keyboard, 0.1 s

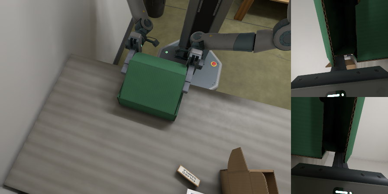R -95 753 429, -32 -1 -95, 0 -100 1, 0. L 161 753 342, -31 -1 -95, -1 100 -1, 0. Base. Camera 1686, 0 92 38, 100 0 0

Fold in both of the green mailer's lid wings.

R> a2 r10 s5 L> a2 r10 s6
